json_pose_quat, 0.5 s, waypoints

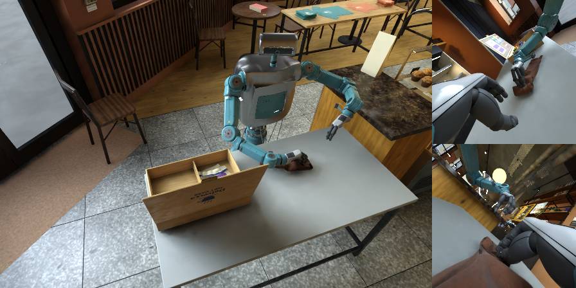R 543 26 30, 8 71 -70, 9 70 71, 0, tips 12 40 125, 20 49 125, 4 52 126. L 507 208 132, 14 -27 -95, -45 84 -31, 45, tips 15 -17 124, 21 -77 125, 4 -77 125. Base. Camera 1339 -750 1162, -68 21 -70, 31 95 -2
{"right": {"position": [0.543, 0.026, 0.030], "rotation": [0.022, 0.057, 0.921, 0.384], "gripper": 0.000, "thumb": [0.012, 0.040, 0.125], "index": [0.020, 0.049, 0.125], "middle": [0.004, 0.052, 0.126]}, "left": {"position": [0.507, 0.208, 0.132], "rotation": [0.037, -0.239, 0.958, -0.152], "gripper": 0.045, "thumb": [0.015, -0.017, 0.124], "index": [0.021, -0.077, 0.125], "middle": [0.004, -0.077, 0.125]}, "base": [0.000, 0.000, 0.000]}

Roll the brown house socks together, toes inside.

{"right": {"position": [0.541, 0.021, 0.028], "rotation": [0.012, 0.060, 0.972, 0.227], "gripper": 0.034, "thumb": [0.016, 0.021, 0.124], "index": [0.021, 0.073, 0.125], "middle": [0.004, 0.072, 0.125]}, "left": {"position": [0.507, 0.208, 0.133], "gripper": 0.046, "thumb": [0.015, -0.017, 0.125]}}
